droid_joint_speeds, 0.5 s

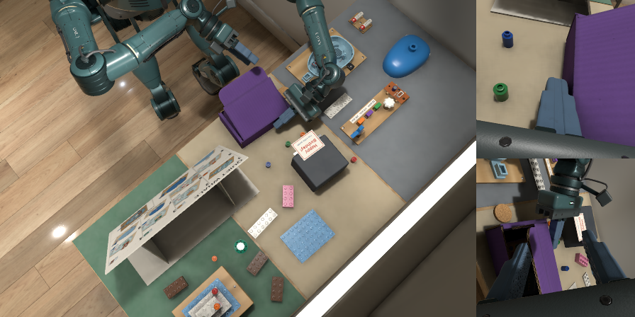R joints 105 11 -96 117 -140 74 15, 456 109 183, 77 40 -50, 53 2 85, 56. L joints 74 28 -76 48 -45 69 -84, 619 101 47, 3 -87 -50, -100 -4 0, 0. Torso joints 261. Base. Camera 952 -179 1190, -26 10 -96, 53 84 -5

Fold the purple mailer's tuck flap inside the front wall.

[-0.05, 0.00, -0.07, -0.04, -0.12, -0.04, 0.00, 0.49, 0.00, 0.00, 0.00, -0.01, 0.00, 0.00, 0.00, 1.00, 0.000, 0.000, 0.000, 0.000]
